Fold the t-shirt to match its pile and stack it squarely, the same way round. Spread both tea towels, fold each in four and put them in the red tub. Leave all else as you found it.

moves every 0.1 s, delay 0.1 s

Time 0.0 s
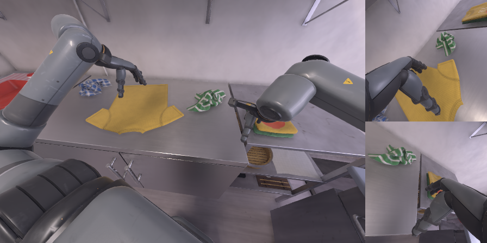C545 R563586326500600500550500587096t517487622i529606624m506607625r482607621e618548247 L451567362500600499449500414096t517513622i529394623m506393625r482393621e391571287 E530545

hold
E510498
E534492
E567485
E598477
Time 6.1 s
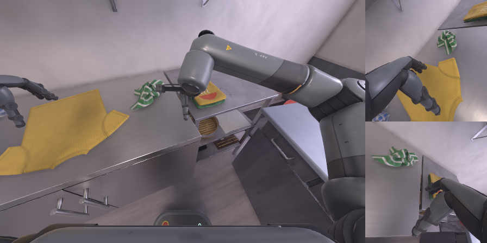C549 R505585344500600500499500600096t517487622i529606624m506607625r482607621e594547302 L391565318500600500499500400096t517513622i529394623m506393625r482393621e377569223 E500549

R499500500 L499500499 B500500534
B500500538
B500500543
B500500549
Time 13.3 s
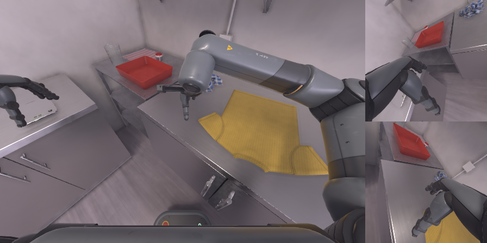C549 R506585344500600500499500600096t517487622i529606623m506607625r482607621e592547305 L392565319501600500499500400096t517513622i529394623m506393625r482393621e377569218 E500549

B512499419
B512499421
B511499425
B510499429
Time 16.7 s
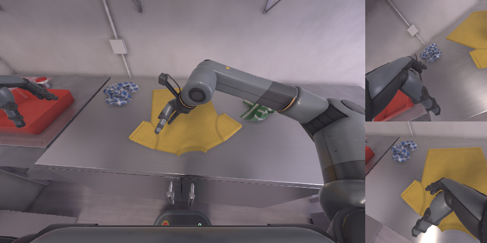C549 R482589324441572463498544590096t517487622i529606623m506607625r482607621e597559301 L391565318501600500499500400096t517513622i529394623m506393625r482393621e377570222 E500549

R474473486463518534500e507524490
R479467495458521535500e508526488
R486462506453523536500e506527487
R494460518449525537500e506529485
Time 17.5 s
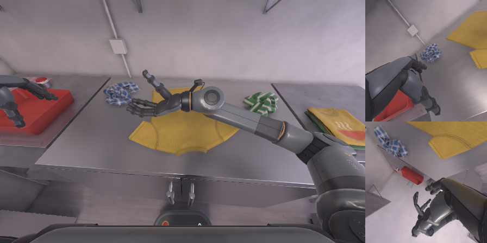C549 R470555333421443522440579488096t517487622i529606623m506607625r482607621e601580291 L391565318501600500499500400096t517513622i529394623m506393625r482393621e377570222 E500549

R523494539445515533500e491535482
R527505541447514530500
R529513539451512526500
R532514537456511522500e495518487
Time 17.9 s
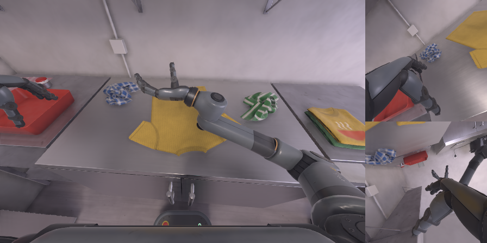C549 R481553350453453574412528462096t517487622i529606623m506607625r482607621e598594284 L391565318501600500499500400096t517513622i529394623m506393625r482393621e377570222 E500549

R532511533462509518500e499510491
R531508527467507515500e502503494
R529505522471505512500e504500496
R526507516473503510500e504498497
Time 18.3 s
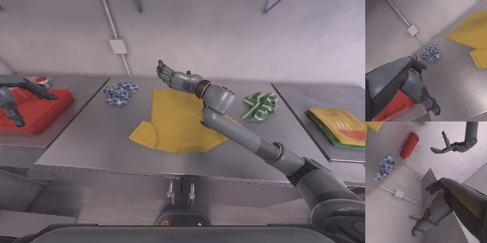C549 R495559366472495596406480472096t517487622i529606623m506607625r482607621e598598280 L391565318501600500499500400096t517513622i529394623m506393625r482393621e377570222 E500549

R524513512472503507500e505498498
R525520509471503504500e506497498
R528529505469503500500e508496496
R531537499467504497500e509495495
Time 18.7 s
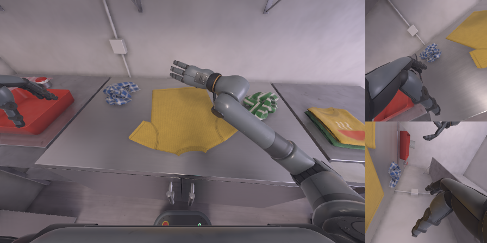C549 R508568372475538589408461491096t517487622i529606623m506607625r482607621e601597279 L391565318501600500499500400096t517513622i529394623m506393625r482393621e377570222 E500549

R532540492466503494500e509494496
R532539485467501492500e509494496
R530534479470500492500e509494496
R527528474473498492500e508494496
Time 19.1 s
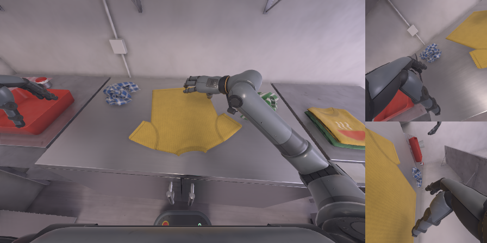C549 R522587366483577561405471511096t517487622i529606623m506607625r482607621e605595276 L391565318501600500499500400096t517513622i529394623m506393625r482393621e377570222 E500549

R525522471475496493500e507494497
R523516470477496493500e506494498
R520511471479495493500e506494498
R518507473482494495500e505494499
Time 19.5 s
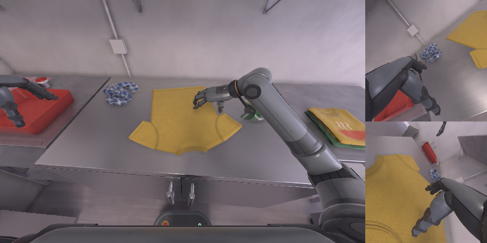C549 R533596353491595529402486514096t517487622i529606623m506607625r482607621e608593274 L391565318501600500499500400096t517513622i529394623m506393625r482393621e377570223 E500549

R516504476485495495500e505496498
R514502478488495496500e504496499
R512501481490495497500e503497499
R510500485492496497500e502498499
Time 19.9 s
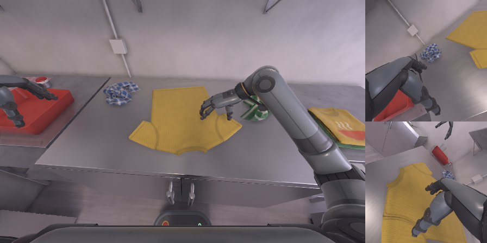C549 R539598342495599510401494508096t517487622i529606623m506607625r482607621e610591273 L391565318501600500499500400096t517513622i529394623m506393625r482393621e377570222 E500549

R507500490494497498500
R504500493496498499500
R502500497
hold
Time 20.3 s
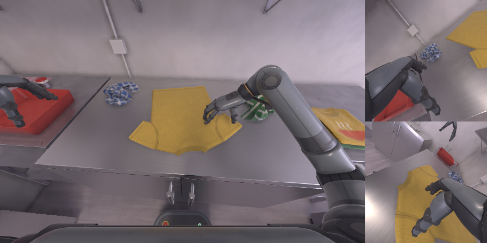C549 R542598337498600500400498504096t517487622i529606623m506607625r482607621e611590272 L391565318501600500499500400096t517513622i529394623m506393625r482393621e377570222 E500549

hold
R500501500 L511503501500503500500
R500502500 L523507503500507500500
R500502500 L530508505500509500500
R500503500 L532509505500510500500
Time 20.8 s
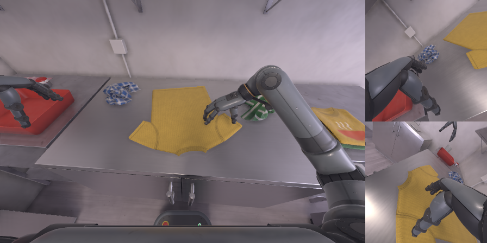C549 R543599337498600500400498504096t517487622i529606623m506607625r482607621e611590272 L396567319500600500495500400096t517513622i529394623m506393625r482393621e377570223 E500549

R500503500 L534510505501511500500
R500503500 L536511505501511499500
R500504500 L538512505500512499500
R500504500 L539513505500513500500e497490507
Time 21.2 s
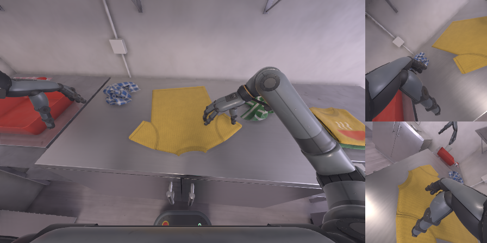C549 R542600337498600500400498504096t517487622i529606623m506607625r482607621e611590272 L411571321500600500479500402096t517513622i529394623m506393625r482393621e377569225 E500549

R501504500 L540513506500514500500
R501504500 L540514506501515499500
R500504500 L541514506501516499500
R500505500 L540515506501516499500
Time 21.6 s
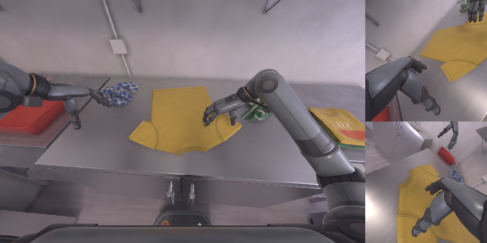C549 R543601337498600500400498504096t517487622i529606623m506607625r482607621e611591271 L426576323500600500461500408096t517513622i529394623m506393625r482393621e375564230 E500549

R500505500 L539515506501516500500
R500505500 L539516505501517500500
R500505500 L537516505500518499500
R500505500 L534516505500518499500
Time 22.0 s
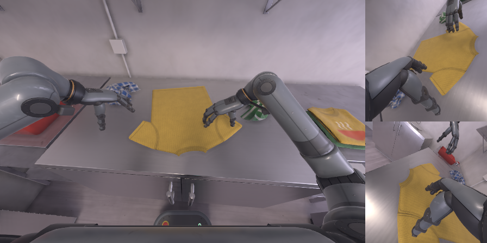C549 R543604337498600500400498504096t517487622i529606623m506607625r482607621e611592270 L446584326500600500437500422096t517513622i529394623m506393625r482393621e375553238 E500549

R500505500 L528515505501516499500e504491526
R500505500 L526515505501516499500e501526529
R499504500499500499500 L525516504501517499500
R500505500 L523517502501517499500
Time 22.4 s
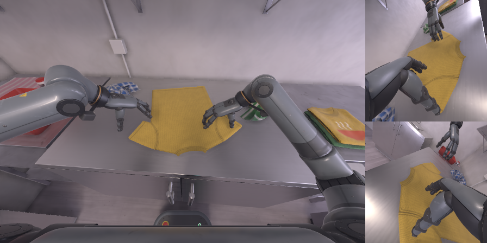C549 R542606337498600500400498504096t517487622i529606623m506607625r482607621e611592270 L457590327501600500421501439096t517513622i529394623m506393625r482393621e376550250 E500549

R501505499500500500500 L520516501500517499500
R501505499 L517515500500517500500
R500504500 L513515500500512500500
R499505500 L510515500500506500500
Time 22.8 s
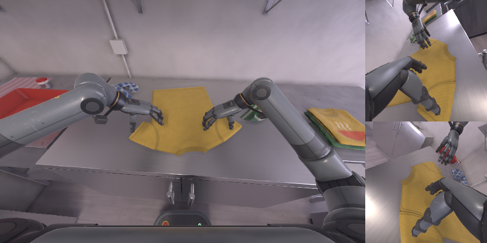C549 R543609337498600500400498504096t517487622i529606623m506607625r482607621e611593269 L468599328502600500406502465096t517513622i529394623m506393625r482393621e379563261 E500549

R499504500 L509514499
R500504499 L508513499
R500504499 L508512499
R500504500 L507512499
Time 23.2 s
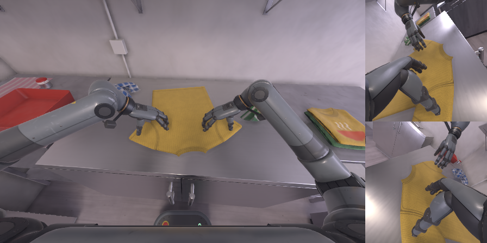C549 R543611337498600500400498504096t517487622i529606623m506607625r482607621e611594268 L472605328502600500405502470096t517513622i529394623m506393625r482393621e381568264 E500549

R500503501 L505512499
R500503500 L503511500
R500503499 L503509500
R500503499 L502508499
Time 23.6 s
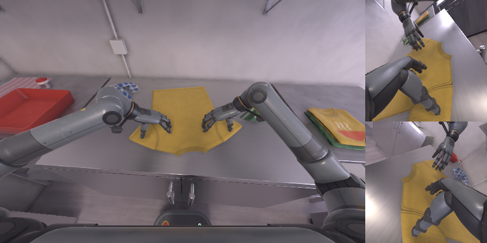C549 R543613337498600500400498504096t517487622i529606623m506607625r482607621e611594268 L475610328502600500405502470096t517513622i529394623m506393625r482393621e382571265 E500549

R500502500 L501508499
R500502500 L501507500
L501504500
L500502500
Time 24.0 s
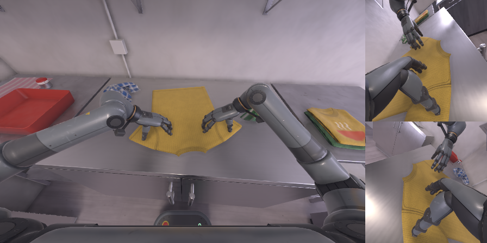C549 R543613337498600500400498504096t517487622i529606623m506607625r482607621e611595267 L475613328502600500405502470096t517513622i529394623m506393625r482393621e383572265 E500549

hold
hold
R500502500 L500501500
R500504500 L500503500
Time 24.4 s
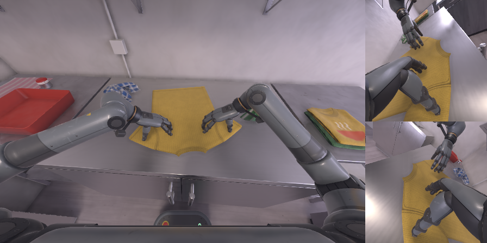C549 R543614337498600500400498504096t517487622i529606623m506607625r482607621e611595267 L476614328502600500405502470096t517513622i529394623m506393625r482393621e383573265 E500549

R500506500 L500506500
R500507500 L500507500
R500507500 L500507500
R500506500 L500506500
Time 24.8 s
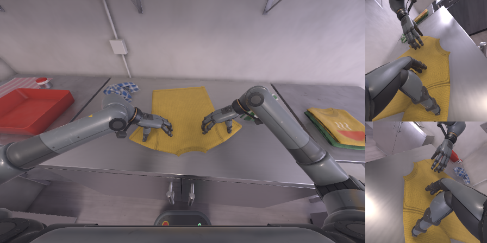C549 R543616337498600500400498504096t517487622i529606623m506607625r482607621e611595267 L476616328502600500405502470096t517513622i529394623m506393625r482393621e383574264 E500549

R500505500 L500506500
R500504500 L500505499
hold
hold
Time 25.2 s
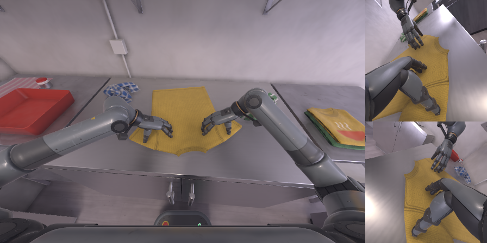C549 R543619337498600500400498504096t517487622i529606623m506607625r482607621e611596266 L476619328502600500405502470096t517513622i529394623m506393625r482393621e383575264 E500549

hold
R500502500 L500501500
L500502500
R500503500 L500503500500501500500
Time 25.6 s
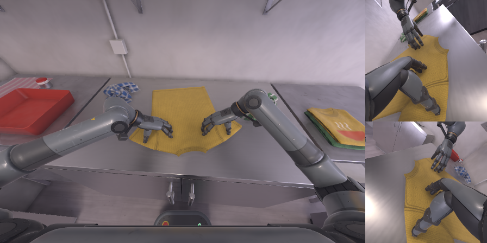C549 R542619337498600500400498504096t517487622i529606623m506607624r482607621e610596266 L476619328502600500405502470096t517513622i529394623m506393624r482393621e383575264 E500549

L500504500
R500503500
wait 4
R501503497 L500503498
R501503495 L500503496m500501501
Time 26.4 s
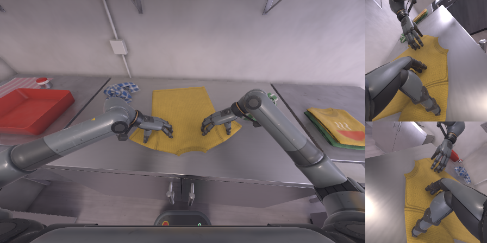C549 R542619337498600500400498504096t517487622i529606623m506607624r482607621e610596266 L476619328503600501405503470096t517513622i529394623m506393624r482393621e383575264 E500549

R501502492m500499501 L500502494
R501502491499501499500 L500502492
R501502490m500498501 L500502491500501501500
R501502489t501501500 L500502491t501499500
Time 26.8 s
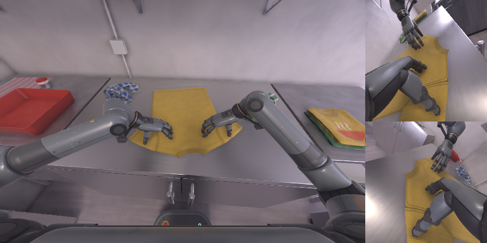C549 R543619334498600500400498505096t516487622i529606623m506608624r482607621e612596263 L476619326503600501405503470096t516513622i529394623m506392625r482393621e382574263 E500549

R501502489 L501502490499501500500
R501502489500501500500m500497501 L501502491499501500500m500502500
R502502489 L501502492
R501502490e502503493 L500502492499501501500m500502500
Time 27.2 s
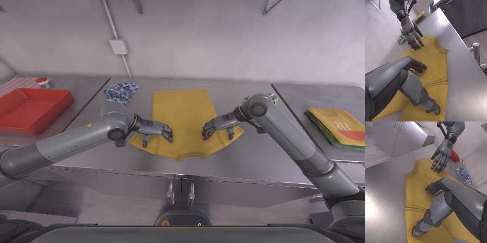C549 R543619330498600500400498506096t517488622i529606623m506608625r482607621e613597259 L476619322503600501404503472096t517513622i529394623m506392625r482393621e381573261 E500549

R501502492499500499500t501500500e501503495 L500502493
R501502493m500498500 L500502494m500502501
Lt501500500
hold
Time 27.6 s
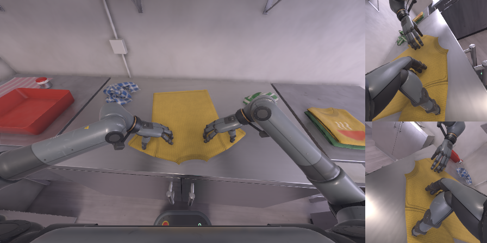C549 R544618326498600500400498506096t517487622i529606623m506607625r482607621e614597256 L477618319502600501404502472096t517513622i529394623m506393624r482393621e381572259 E500549

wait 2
Lt500499500
Rt500501500 Lt500498500
Rt500502500
Rt500502500 Lt500498500
Rt500503501 Lt500497501
Rt500503501
Rt500503501
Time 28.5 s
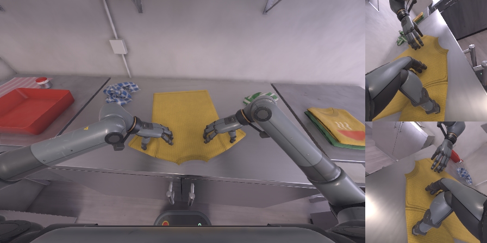C549 R544618326498600500400498506096t518489622i529606623m506607624r482607621e614597256 L477618319503600501404503472096t518510622i529394623m506393625r482393621e381572259 E500549

Lt500498500
Rt500502500
Lm500503500
hold
hold
Lm500502501
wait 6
Lm500501500
Rm500499501
hold
Lm500501501
hold
hold
hold
hold
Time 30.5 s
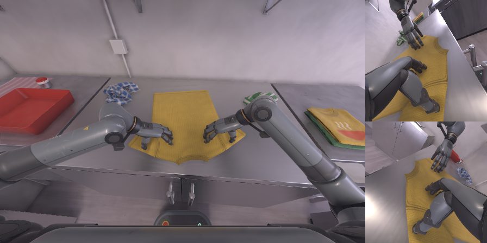C549 R544618326498600500400498506096t518492622i529606623m506607625r482607621e614597256 L477618319502600501404503472096t517509622i529394623m506393625r482393621e381572259 E500549

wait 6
Rm500499500 Lm500501500
Lm500501500
Lm500499500
Lm500500501
Lm500500501
Lm500501500
hold
hold
hold
hold
hold
R500502497 L500502498500501500500
R500502494499501500500 L500502497
R500502491499502499500 L500502495500501501500
R501501490500502499500m500498500 L501502493500502501500
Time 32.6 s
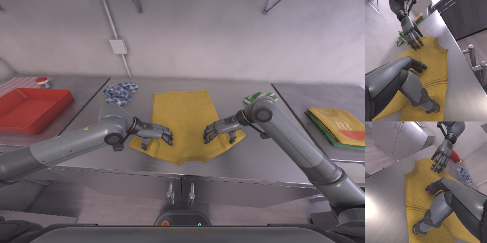C549 R544618325498600500400498506096t517492622i529606623m506607625r482607621e615597255 L477618318503600501404503473096t517509622i529394623m506392624r482393621e380572259 E500549

R501501489m500498500 L502502492499503500500e505522494
R501502489500501500500 L502502492499503500500m500502501e514551486
R501502489499502500500 L503502492500503501500t501500500e532576481
R501501488499502499500 L501503492e552588475
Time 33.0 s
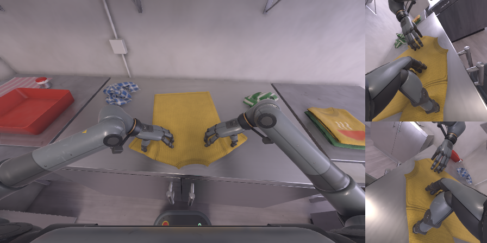C549 R544618321498600500400498509096t517492622i529606623m506606624r482607621e616597250 L477618315503600501403503476096t517509622i529394623m506393624r482393621e383582256 E500549

R501501488500502499500 L499503493499501501500e569584474
R501501488500502500500 L499503492e580569477
R501501489m500500501 L499504492499501501500e579550481
R501501490499501500500 L499504492498502501500e569532487
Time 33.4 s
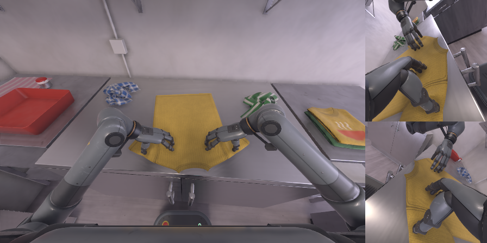C549 R544618315498600500401498513096t517492622i529606623m506606624r482607621e617597245 L477618312503600502402503479096t517509622i529394623m506393625r482393621e410616245 E500549

R500501491500502500500 L500504494e556519491
R500501493 L500504495e544510493
R500498497t501500500 L499501497499501502500t502499501e530505498
R500494500 L500497500e517502505
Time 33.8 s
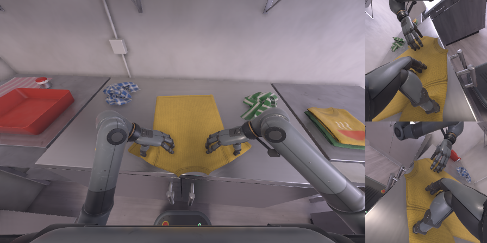C549 R544618311498600501401498515096t517492622i529606623m506608625r482607621e618597240 L477618310503600501402504480096t517509622i529394623m506392625r482393621e435626241 E500549

R500490507t500498500 L500492507e504499514
R501488514t499496500 L500488514t499503500e492496523
R501486520t499496500 L500485520500500500500t498504500m500499500e481492530
R501485524 L501485524e476489533
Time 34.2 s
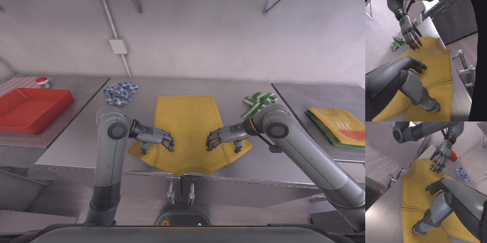C549 R545615313498600500401498515096t518491622i529606623m506607625r482607621e618596244 L477615311502600501402502481096t519508623i529394623m506394625r482393621e438625247 E500549

R501490518t500499500 L501489518t499502499m500499499e483491523
R501496507 L500496508e493496508
R500499500500500500500
hold
